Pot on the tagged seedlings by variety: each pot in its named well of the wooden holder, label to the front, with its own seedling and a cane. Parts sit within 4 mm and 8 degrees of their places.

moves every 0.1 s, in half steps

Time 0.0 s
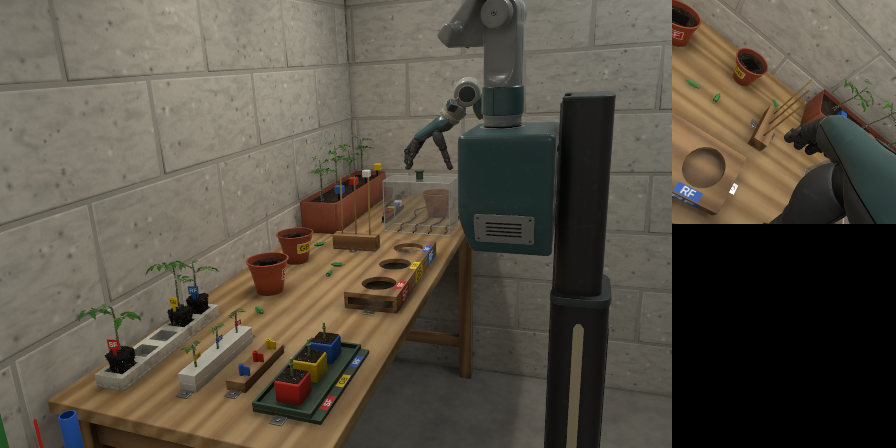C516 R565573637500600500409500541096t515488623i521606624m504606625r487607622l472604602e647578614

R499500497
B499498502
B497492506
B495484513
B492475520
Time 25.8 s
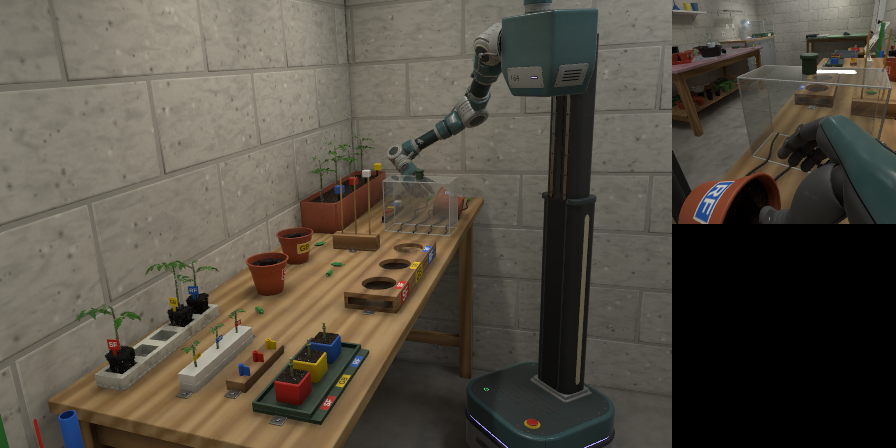C516 R582615740560569460466476409052t515513624i521581626m504580625r487581622l472583610e625548760

hold
R499498497
hold
R504502493503500499500
R508508488508498497500
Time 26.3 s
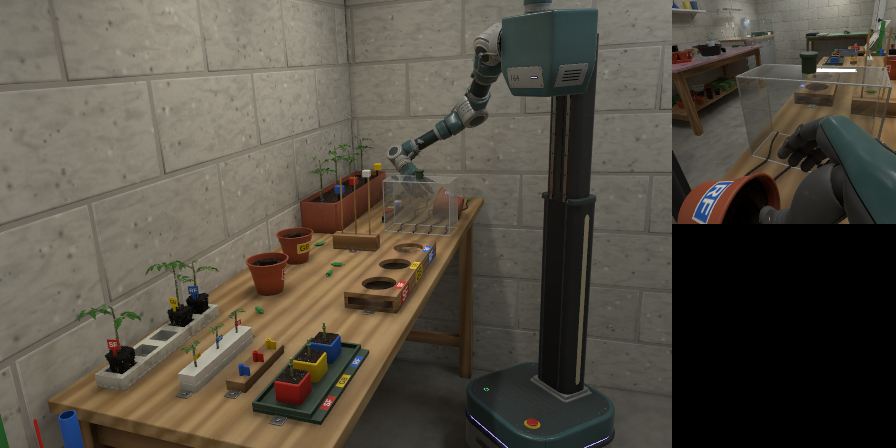C516 R582615739560570461466478409052t515513624i521581626m504580625r487581622l472583610e625548760

R514516480512498495500
R521524475516498495500
R526530475513498495500
R526530479
R526528484
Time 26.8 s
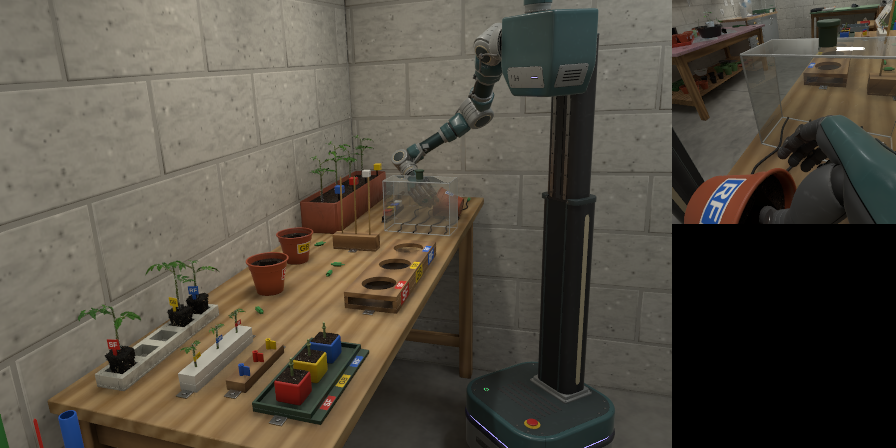C516 R588623734563571469467488406052t515513624i521581626m504580625r487581622l472583610e629549759

R525528485
R524524487
R519520489502500501500
R512512493
R507504495
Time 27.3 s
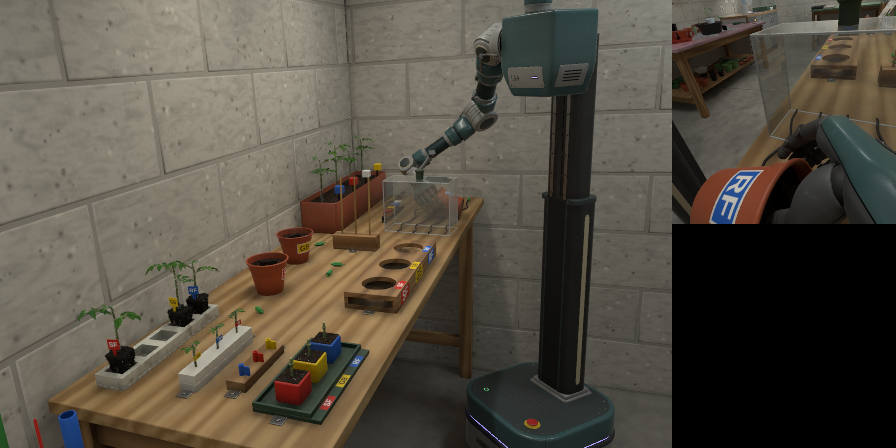C516 R593628732563571469467488406052t515513624i521581626m504580625r487581622l472583610e632551757

hold
R501500498
hold
Rt500505500i500495500m500495500r500495500l500497500
hold
Rt500505500i500495500m500495500r500495500l500497500
Rt500504500i500495500m500495500r500495500l500497500
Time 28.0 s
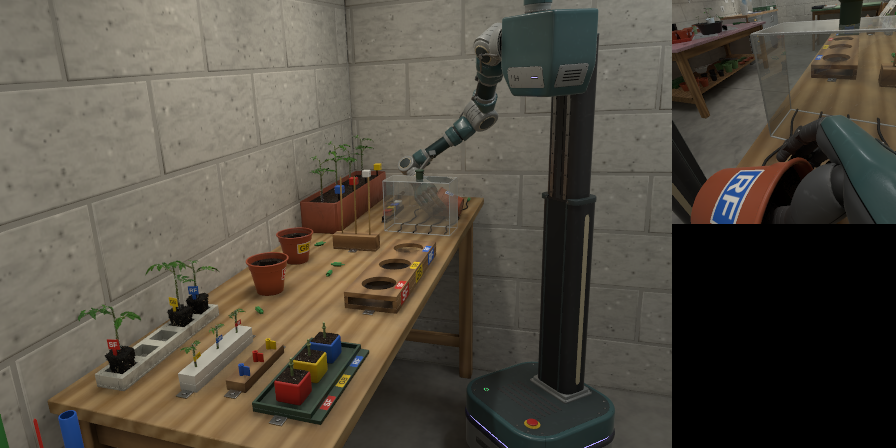C516 R593628732563571469467488406043t515518624i521576626m504575625r487576622l472580610e632551757

Rt500504500i500494500m500495500r500495500l500497500
Ri500494500m500495500r500495500l500497500
Rt500503500i500494500m500495500r500495500l500497500
Rt500503500i500494500m500495500r500495500l500496500
Rt500504500i500494500m500495500r500495500
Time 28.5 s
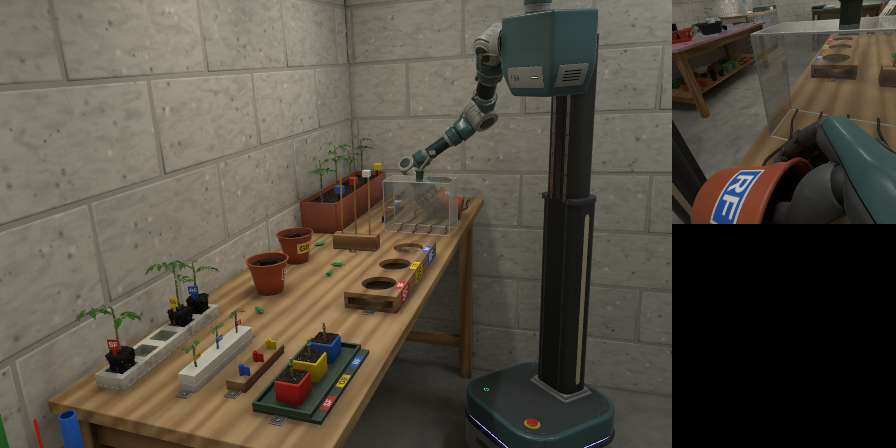C516 R593628732563571469467488406029t515523624i521566626m504567626r487568622l472575610e632551757

Rt500504500i500494500m500495500r500495500l500496500
Rt500504500i500494500m500494500r500495500l500496500
Rt500499500i500494500m500494500r500495500l500495500
Ri500494500m500494500r500495500l500495500
Ri500499500m500494500r500495500l500494500
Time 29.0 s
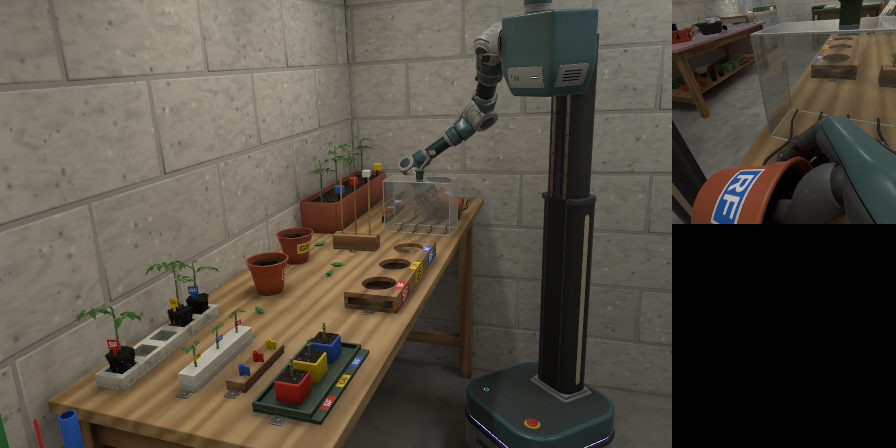C516 R593628732563571469467488406020t515524624i521558626m504559626r487560622l472568610e632551757

Ri500500499m500494500r500494500l500494500
Rm500494499r500494500l500494500
Rt500506499i500495499m500499499r500493500l500491500
Rt501513497i500492498m500499498l500490500
Rt501518496i499490497m500498498
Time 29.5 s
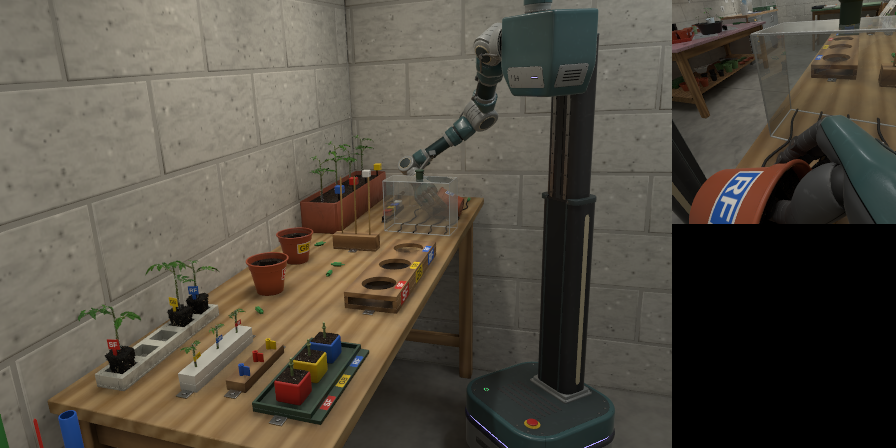C516 R593628732563571469467488406017t515524624i521556625m504555625r487552622l472556610e632551757

Rt501518496m500497498r501497498
R501496498i499491497m500496498r501496498l500498499
R501488498
R501480498i500490497r500497499
R501474498r500498499
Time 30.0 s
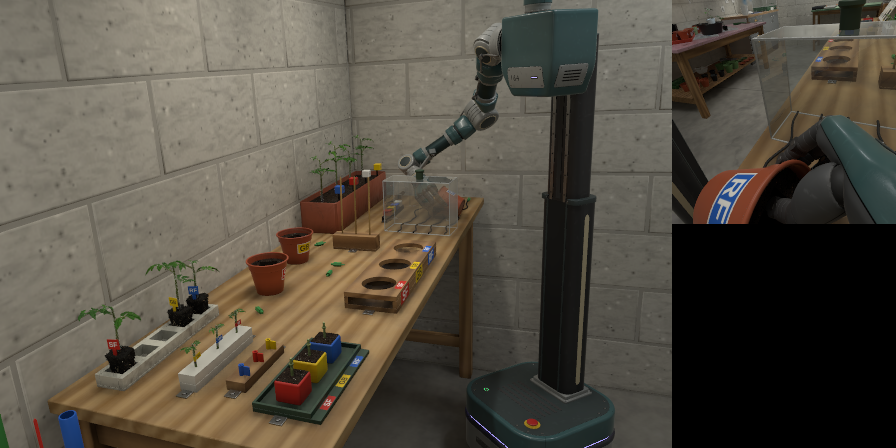C516 R593626732563571469467488406015t514524624i521556626m504554625r488551622l472551609e633550758

R499470497498500499500
R501468498t504518496
R500470500t505520495
R500476500i499491496
R499486497
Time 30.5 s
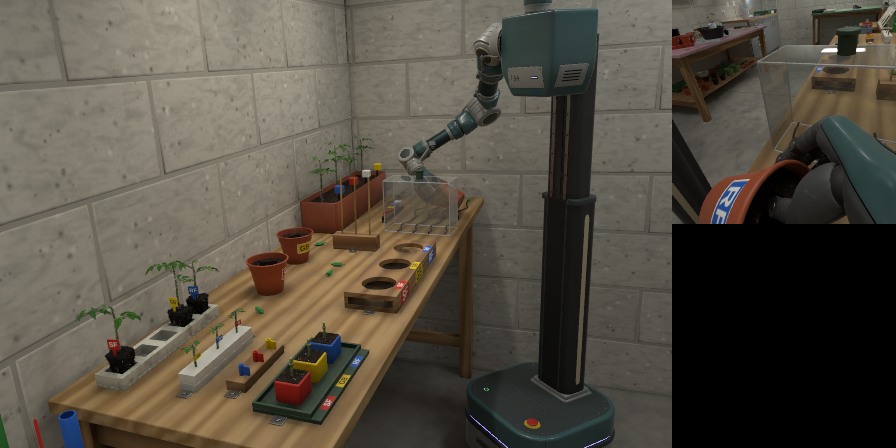C516 R593619732563571468467487406015t513525624i521555626m504555625r487550622l472551609e636547760

hold
R501498498
hold
hold
R501490498506500505500
R502480496514502513500
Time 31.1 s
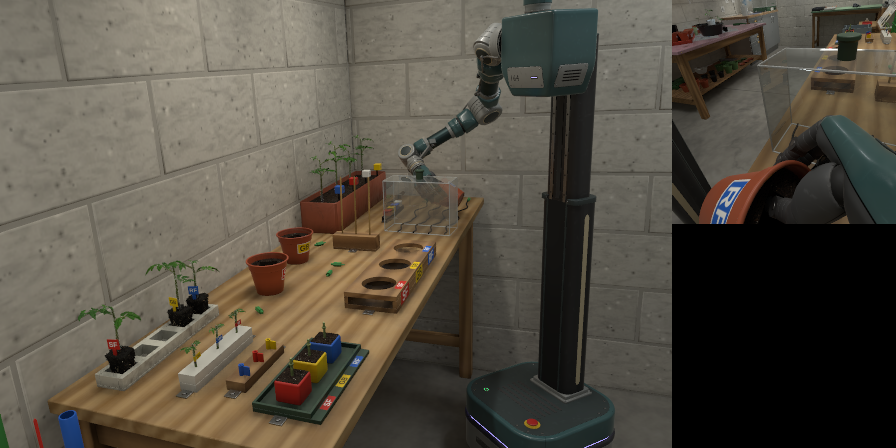C516 R593617732561573470468489406015t513525624i521555625m504555625r487550621l472551609e637546761

R504474495517504520500t506519495i499490496m501496499
R504474495519506525500e554466513
R504474495520506528500
R504474497523506527500
R502476496523506527500e562490483
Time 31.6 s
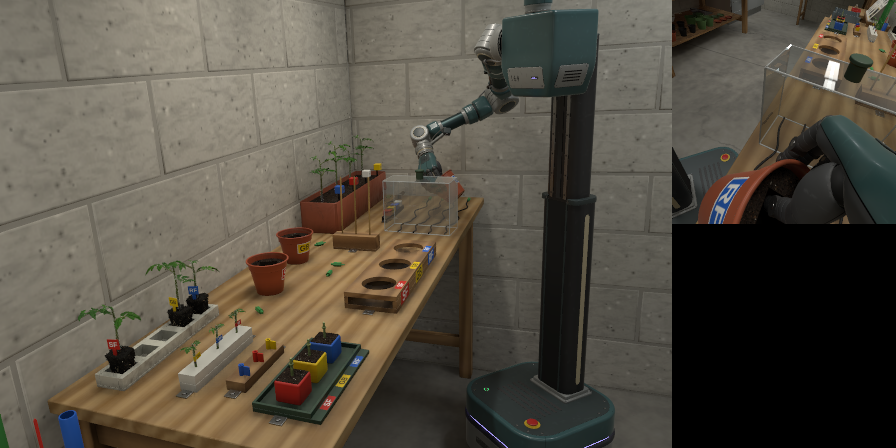C516 R593611732540590483464499407015t515525624i521556625m504555625r487550621l472551609e652538763

R500478496521506526500e563506466
R502480496521506526500e563514457
R502480496523506527500e561516452
R502480496522506528500e559520444
R502480496522504528500e555522438
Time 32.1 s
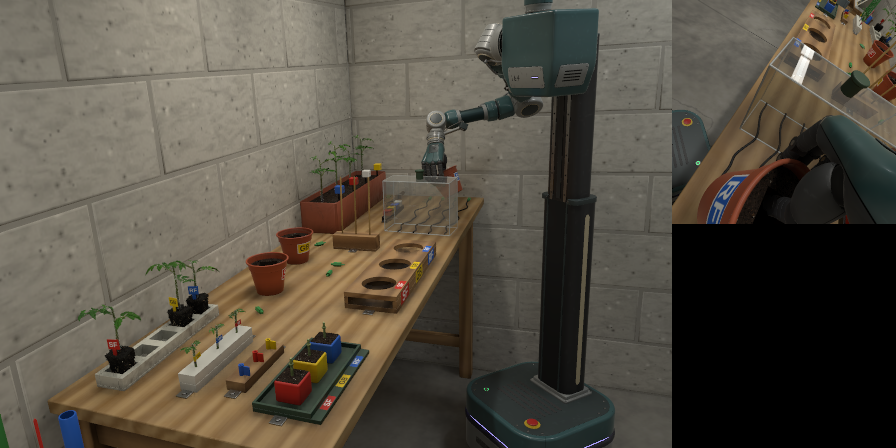C516 R592606732514599500458506409015t515525624i521556626m504554625r488550621l472551609e670541751

R500482496521504526500e550522435
R499482497521506526500e546512442
R499482497523506527500
R500480496523506527500i499488496m500498499r500499500
R500478496523506527500
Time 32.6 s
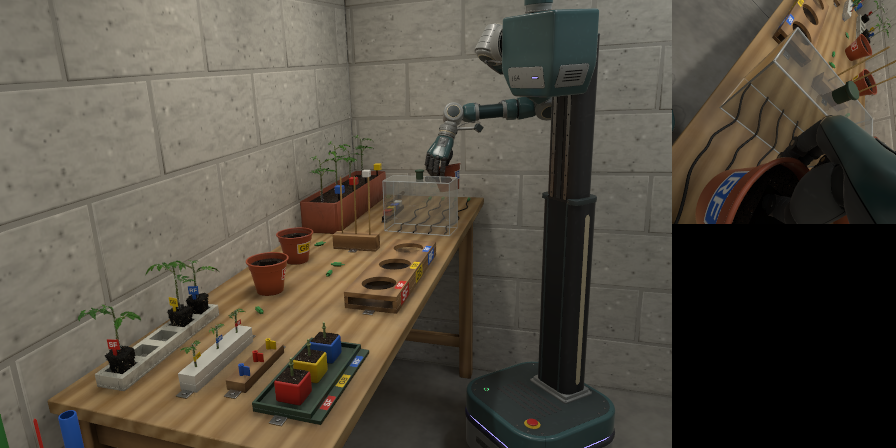C516 R591601733490597520451513414015t517525624i521557626m504554625r488549621l472551609e684543735

R499478497521506526500
R499480497518504522500t501518495i499487495r500499500
R497482496514504516500e524484474
R497490496509502509500e514486494
hold
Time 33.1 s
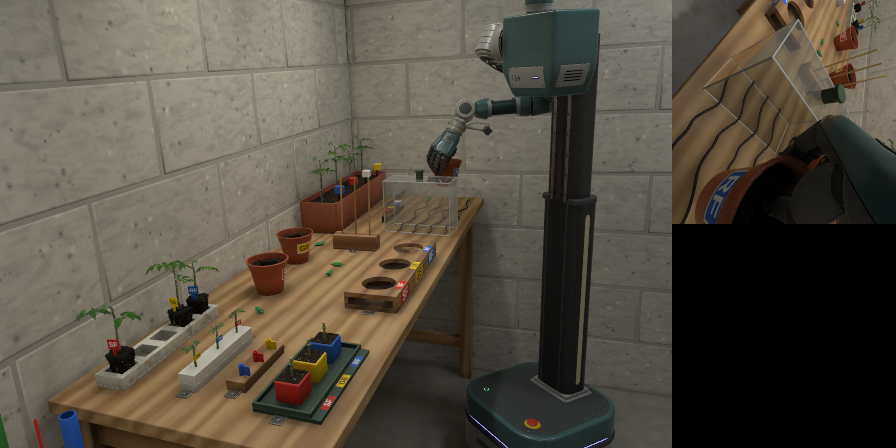C516 R591597733476591533446515417015t517526624i522557626m504555625r487549621l472551609e692539725

hold
hold
hold
Rt500518495
hold
R498500495
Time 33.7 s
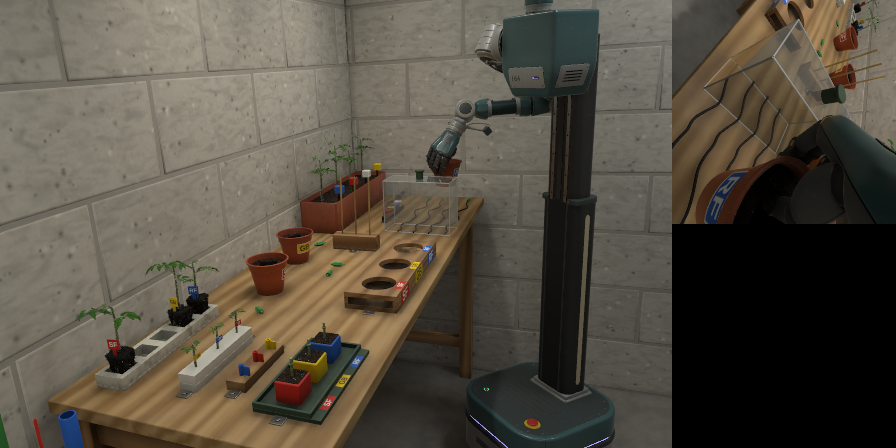C516 R591597733476591533446515417015t516526624i522557626m504555625r487549621l472551609e692539725

hold
hold
hold
R497492501
R494482504t499518495
R490464506
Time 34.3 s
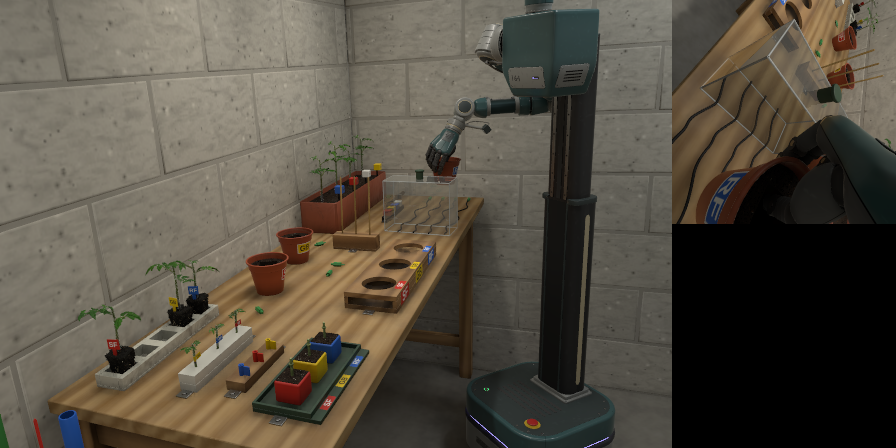C516 R590595734476591533446515417015t516526624i522557626m504555625r487549621l472551609e692539726

R485448513
R479430516e482492542
R474418521e470510534
R473414523e459528529
R474414521e453532533
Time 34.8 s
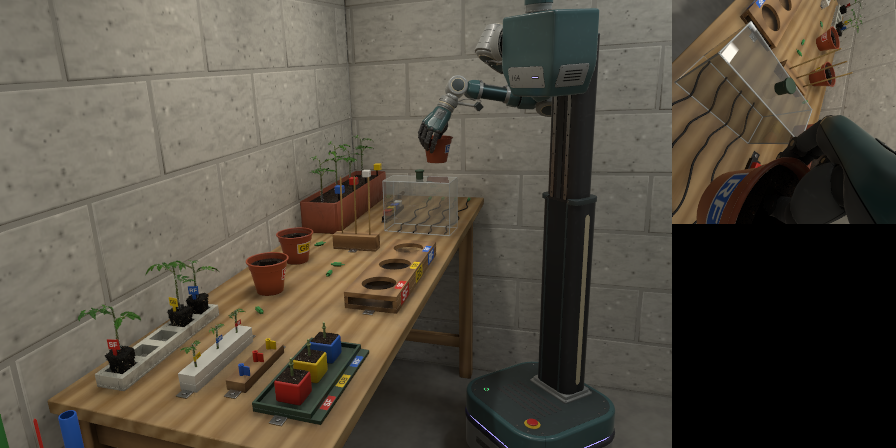C516 R584574740476591533446515417015t515526624i522556626m504555625r487549622l472551609e686540735

R478426518e449532531
R481440515i498486494m500498499r501498499e455524529
R488460510e464516523
R493476505e475512515
R496488500e486506506
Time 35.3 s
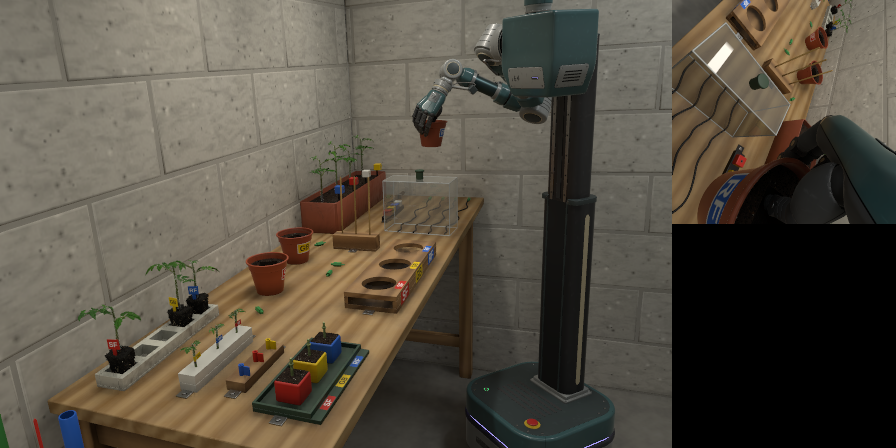C516 R580562744476591533446515417015t515526624i521556626m504555625r488549621l472551609e676546741

hold
hold
hold
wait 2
B501502500
B505507500
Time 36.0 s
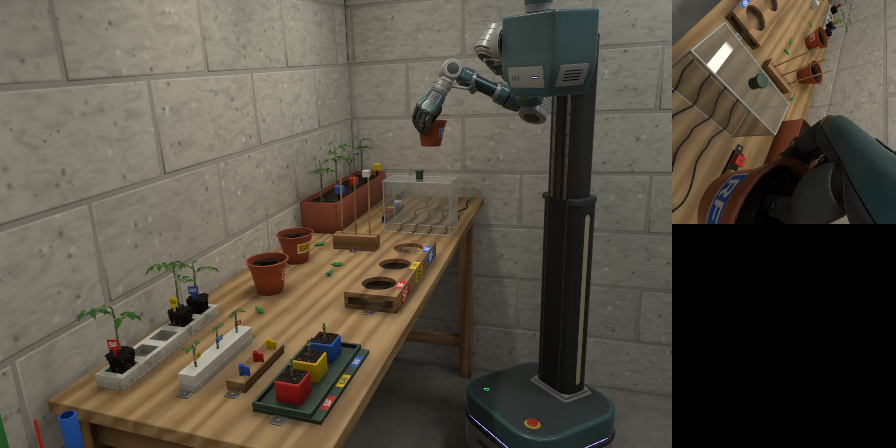C516 R580562744476591533446515417015t515526624i521556626m504555625r488549621l472551609e675546741

B512514499
B518522498
B524529498
B529535498
B533540498
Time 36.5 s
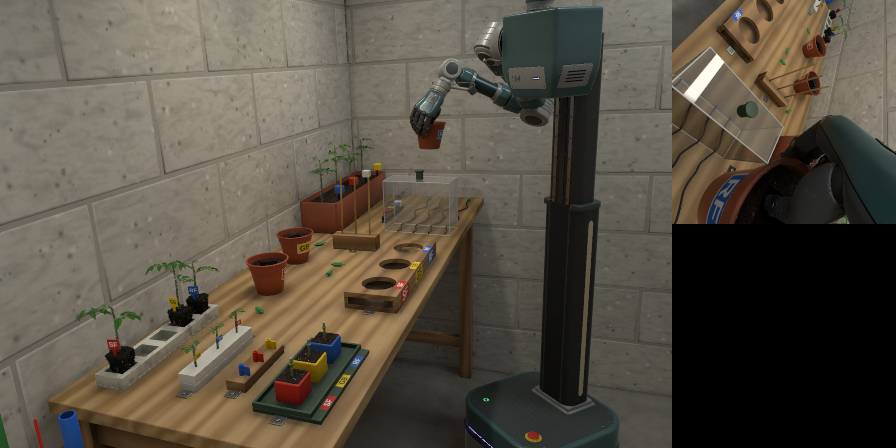C516 R575562725476591533445515418015t515526624i521556626m504555625r488549621l472551609e671546725

B536544497
B539548497
Rm500499500 B542551496
B543553496
B544553497
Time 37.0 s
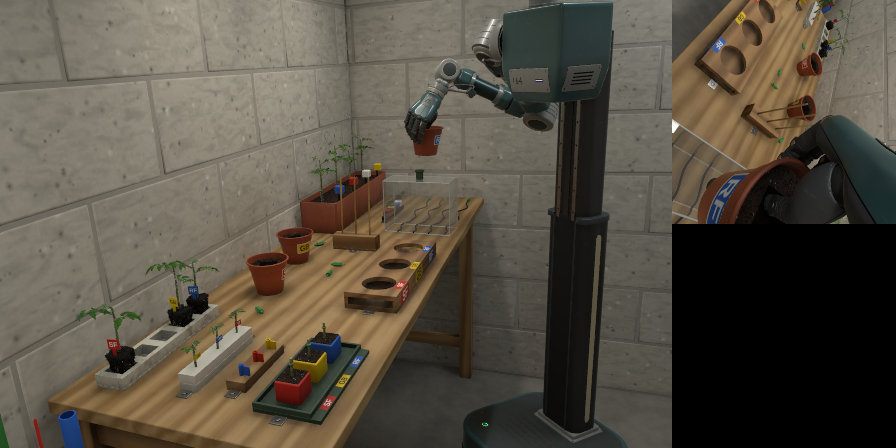C516 R567562693476591533444515419015t515526624i521556626m504555626r488549621l472551609e663546692

B544553497
B543552497
B540550496
B537546497
B534542497
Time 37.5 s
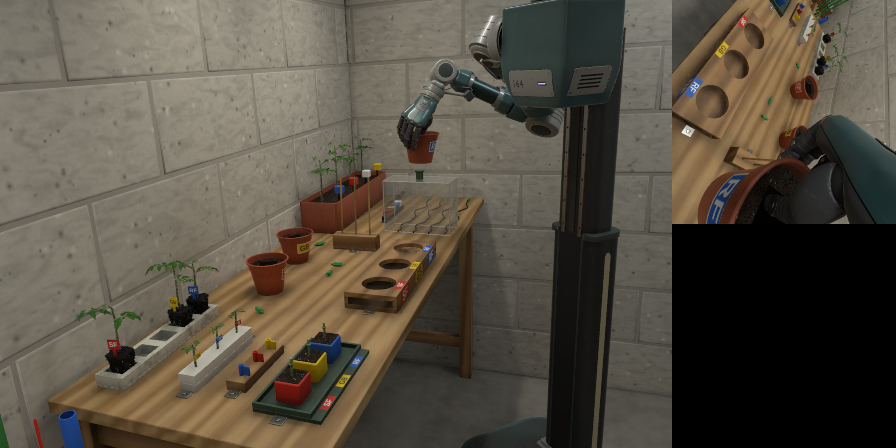C516 R558562660477591534443515419015t515526624i521556626m504555626r488549621l472551609e654546657

B531537498
B526531498
B521525498
B515518499
B509511499
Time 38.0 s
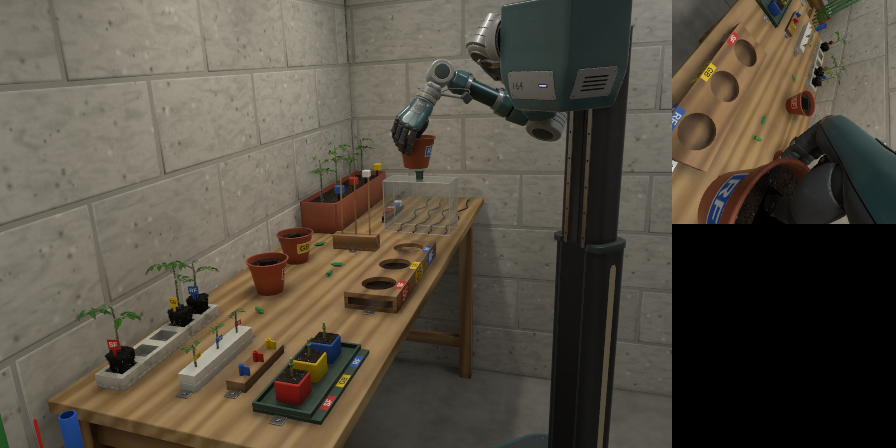C516 R552562643477591534443515420015t515526624i521556626m504555626r488549621l472551609e648546638

R503498499500498500500
hold
hold
hold
hold
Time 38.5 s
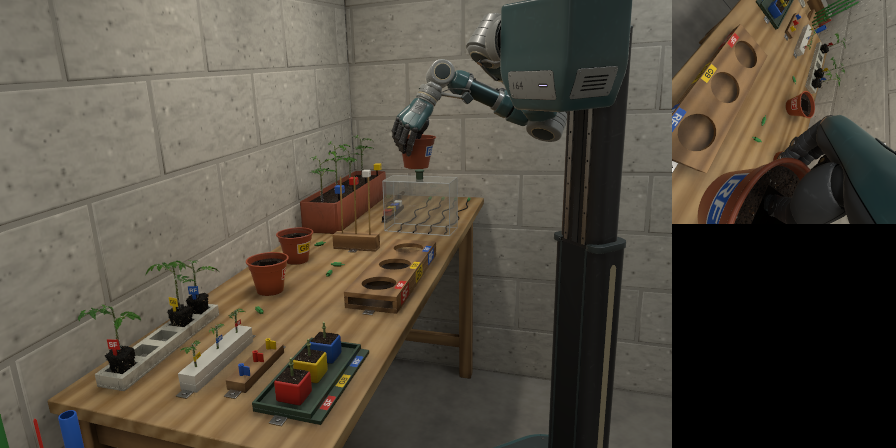C516 R553562643477591533443515419015t515526624i521556626m504555626r488549621l472551609e648546637

hold
hold
hold
R499500497
R497508492
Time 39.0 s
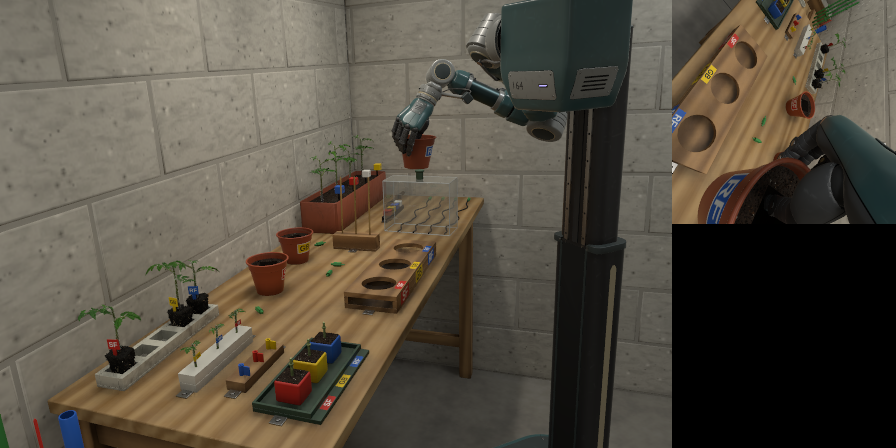C516 R553563643477591533443515419015t515526624i521556626m504555626r488549621l472551609e648546636

R495518484500498500500
R489538472500496500500
R484556461503494499500
R482574451503490499500
R478586445501488498500
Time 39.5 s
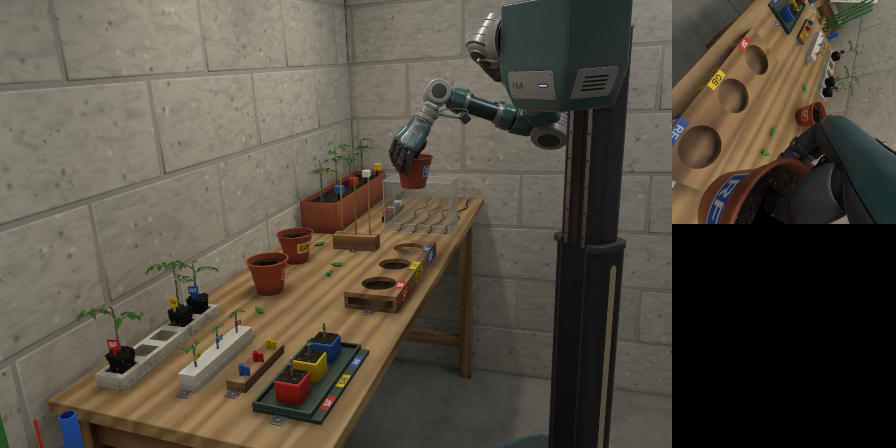C516 R549578633475591532448516416015t515526624i521556626m504555626r488549621l472551609e648551631

R477590442501488498500e489534463
R477588442503486499500e490522480
R481580448501488498500e495498511
R484566459500492500500e493484532
R490544471500496500500e494488530
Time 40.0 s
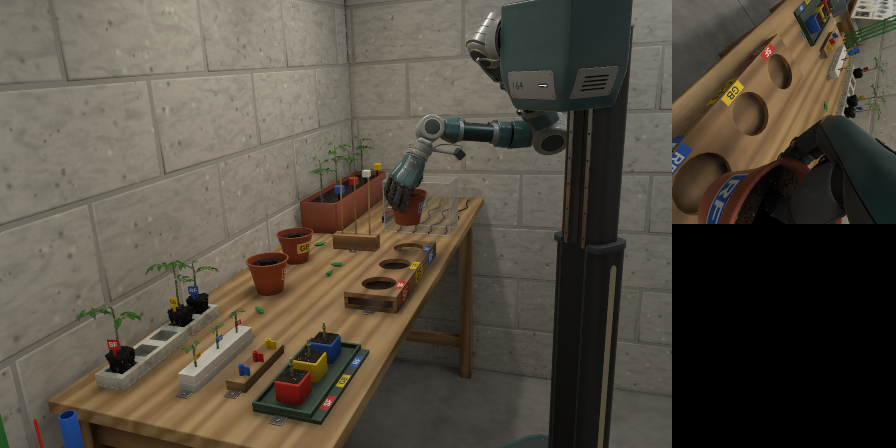C516 R544599620473591531457517411015t515526624i521556626m504555626r488549621l472551609e645554629

R494526479500498500500e495492520
R496510489
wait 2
R501498498
hold
Rt502518495r500499500
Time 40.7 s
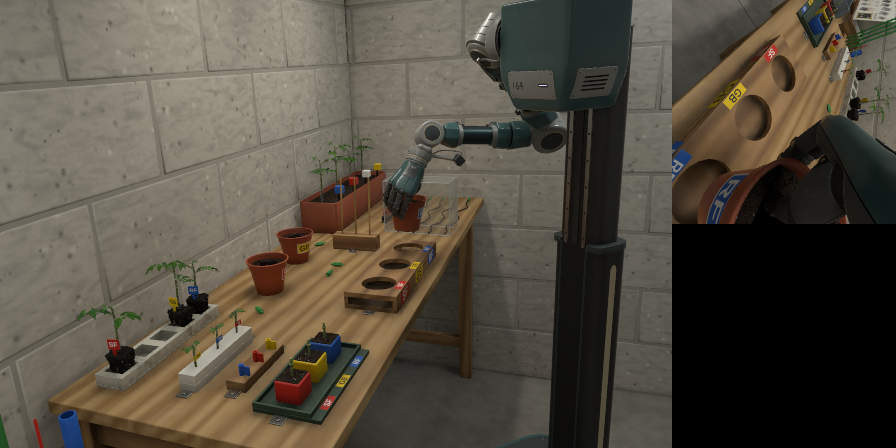C516 R543602619473591530458517411015t515526624i521556626m504555626r488549621l472551609e645553631

R501498498
R500498500
R500498500
hold
hold
hold
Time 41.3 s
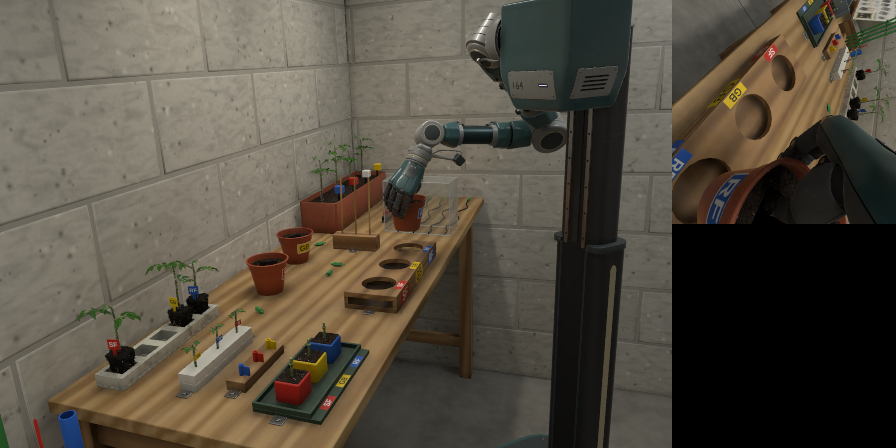C516 R543601619473591530458517411015t515526624i521556626m504555626r488549622l472551609e645552631

R499506497e497496510
R500516496501500498500e497494516
R498534495502502496500e494496517
R499548493502504496500e491504505
R498552495
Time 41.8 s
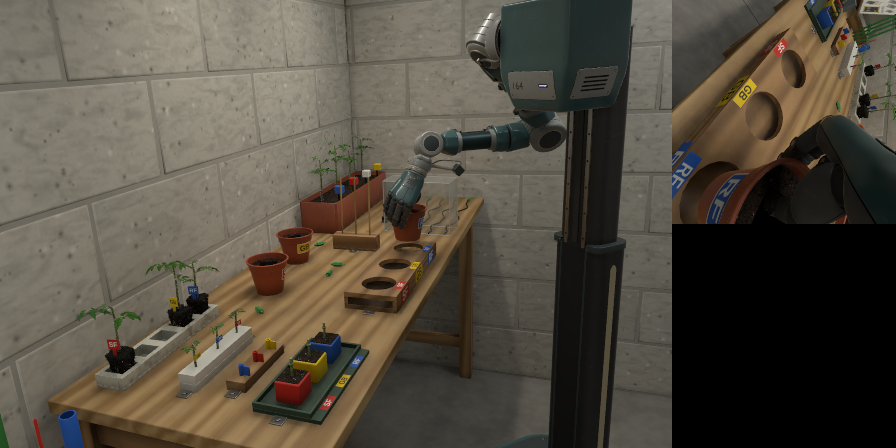C516 R543610618475592531456518412015t515526624i521556626m504555626r488549622l472551609e644552633

R498550495503502499500
R500542496
R499534497
R500528500
R501524498500500500500
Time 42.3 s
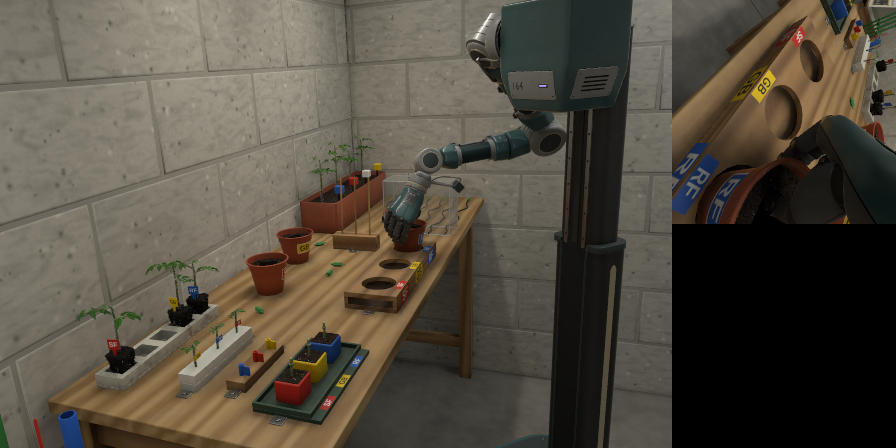C516 R543620618475591532456519412015t515526624i521556626m504555626r488549622l472551609e642555631

R499518497
R499514497e494498508
R499508497e495496511
R501502498
hold
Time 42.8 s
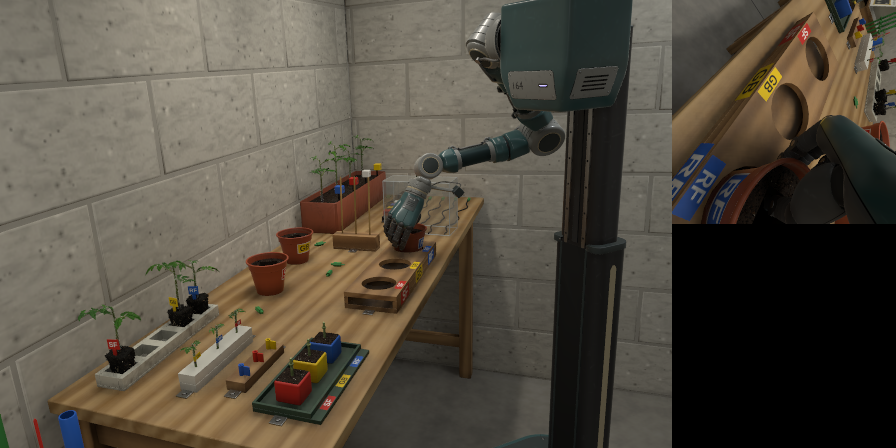C516 R543623618475591532456519412015t515526624i521556626m504555626r488549622l472551609e642555632

hold
Rt500513497i500489496r500500499
Rt500505499i500496499m500499500r500500499
Rt500499500i500501500m500501500r500501500
Rt500499500i499502500m500502500l500502500
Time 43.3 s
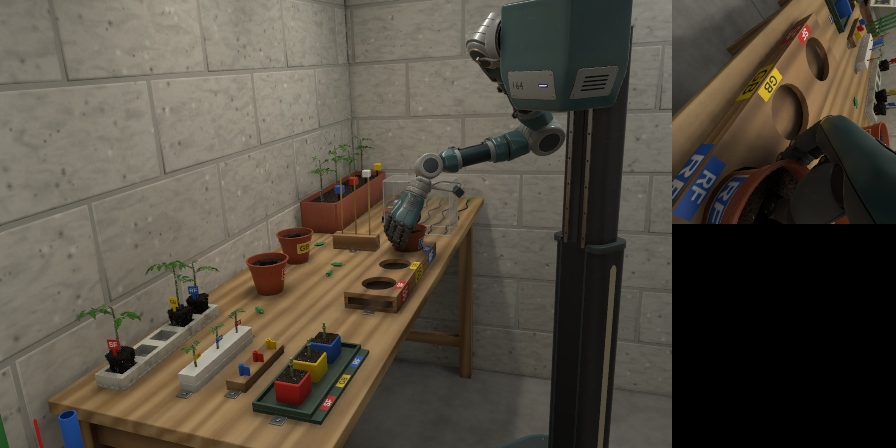C516 R543623618475591532456519412018t515524625i521557626m504556626r488550622l472551609e642555632

Rt500499500i499502500m500503500r500502500l500503500
Rt500498500i500502500m500503500r500503500l500504500
Rt501496500i500507500m500507500r500507500l500506500
Rt500493500i500513500m500514500r500518500l500516500
Rt500489499i500516499m500512499r500523501l500518501
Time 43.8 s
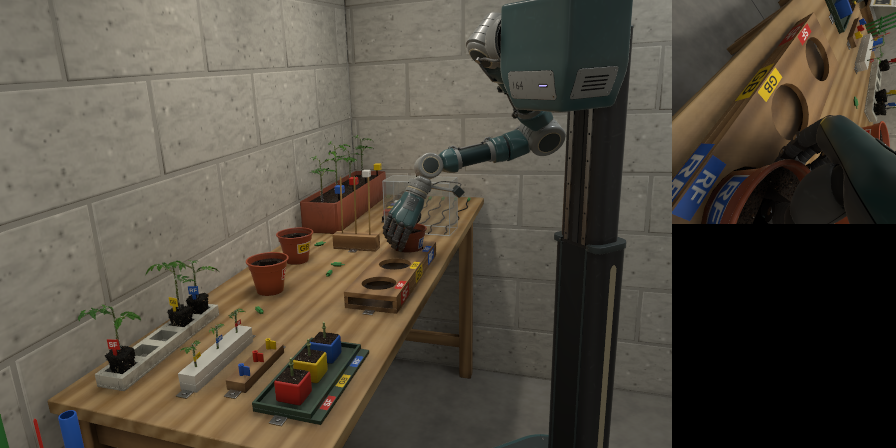C516 R543623618475591532456519412035t515518625i521568626m504568626r488563622l472565609e642555632

Rt500490500i500515500m500515500r500517500l500520501
Rt500495500m500511500r500510500l500514500
Rt501500500r500507499l500509499
Rt500503500
Rt500502500
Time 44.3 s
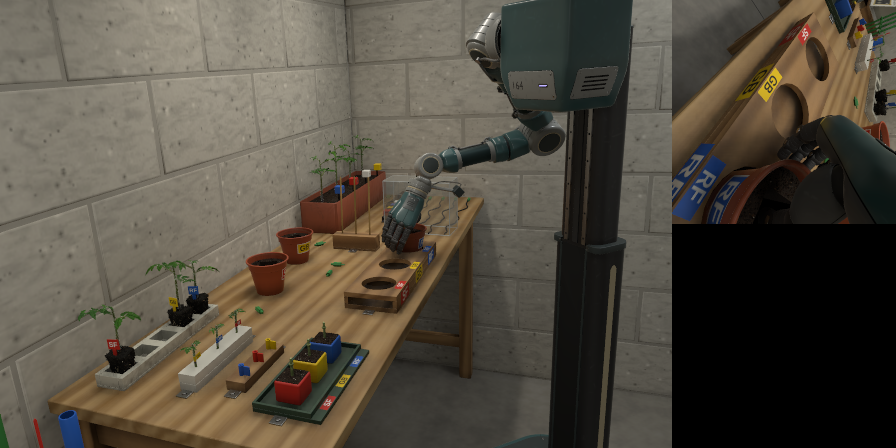C516 R543623618475591532456519412053t515513624i521580626m504581626r488580621l472583609e642555632

hold
R499490497
R499478497
R501456498
R498440499500502500500
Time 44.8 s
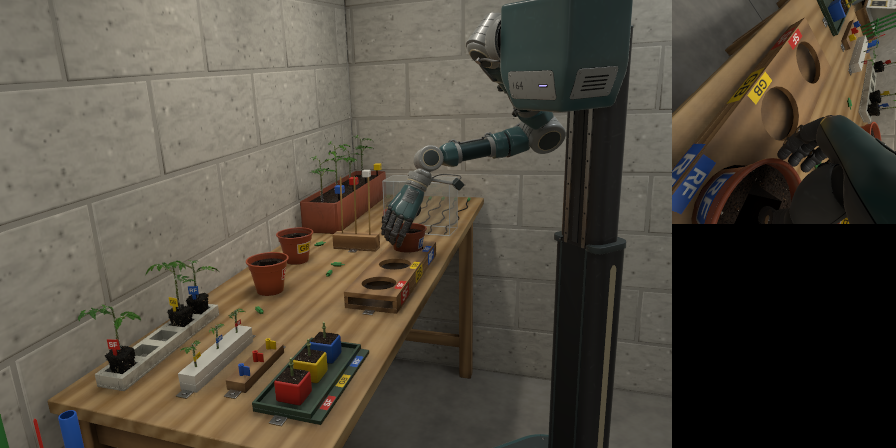C516 R543616618475591532456519412052t515513624i521580626m504581626r488581621l472583609e642553633

R485442504497506501500
R467454508496514500500
R450474516496524500500e462534490
R438490521493530501500e454544480
R438498521493534501500
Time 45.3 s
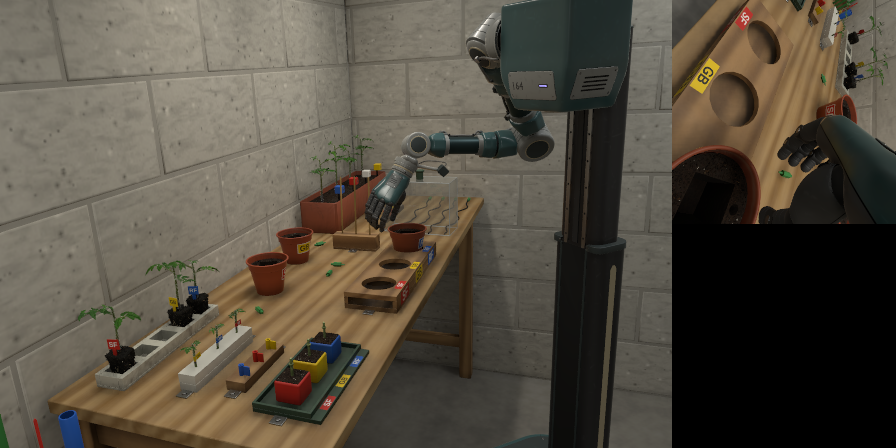C516 R532608623481593532439514422052t515513624i521580626m504581626r488581621l472583609e636558633

R442500518493536501500
R445500517493536501500
R446500518493534501500
R451500518493534501500
R452500516492536503500
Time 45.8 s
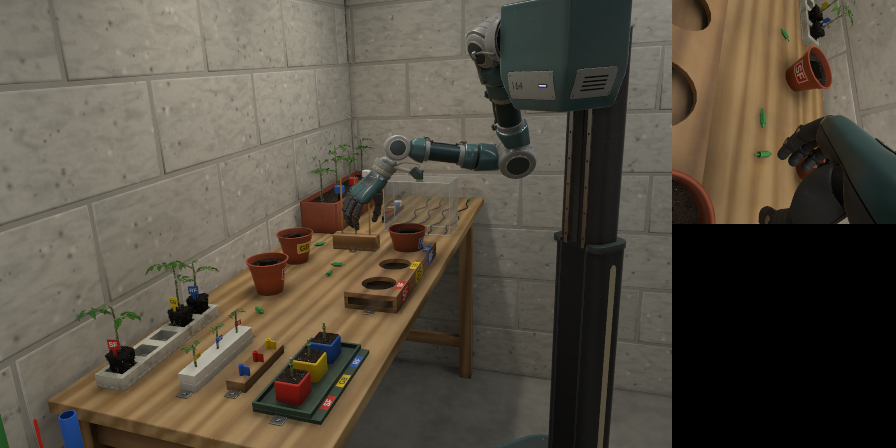C516 R517608628491595530417509445052t515513624i521580626m504581626r488581621l472583609e622568626

R455498516492536503500
R455498516493534501500e452518483
R455500516493534501500e453512497
R456500516493534501500e453512492
R456498516493536501500
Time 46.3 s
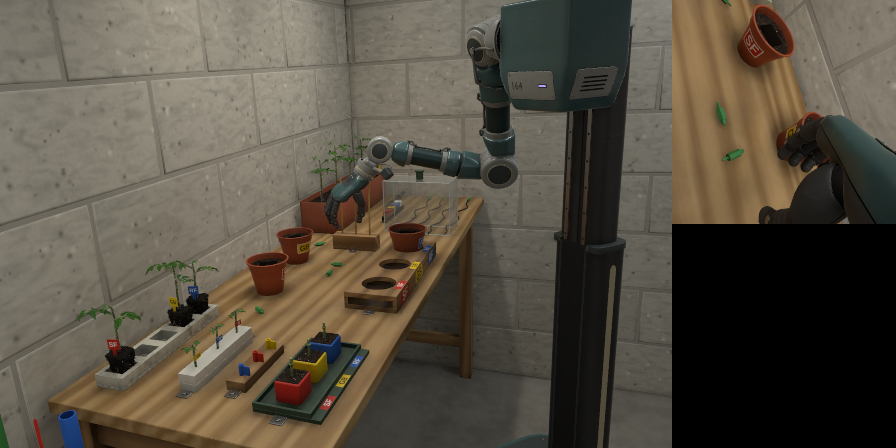C516 R505609633499597524403505475052t515513624i521580626m504581626r488581621l472583609e610573621

R456498516493536501500
R457500515492534503500
R459500516492534503500
R458498517493536501500
R458498517491536500500e444502488
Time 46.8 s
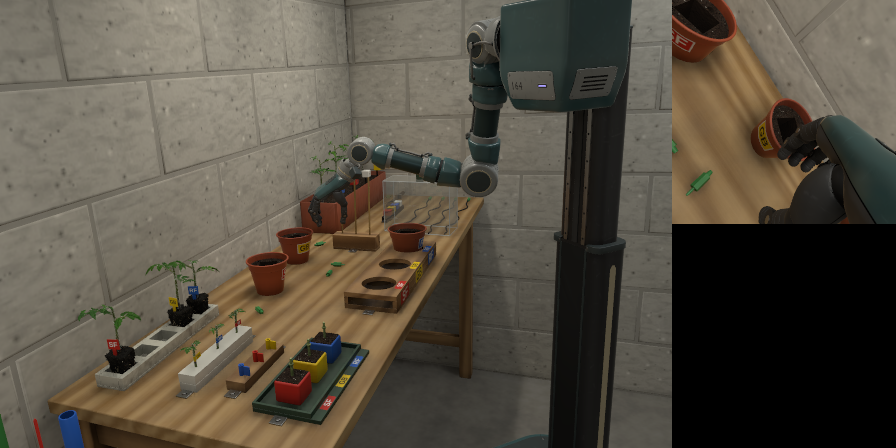C516 R493609637505599515400504508052t515513624i521580626m504581626r488581621l472583609e595576613

R456500516491534500500e444498491
R455498518493534501500
R455498518493536501500
R455498518493536501500
R453500519492534503500
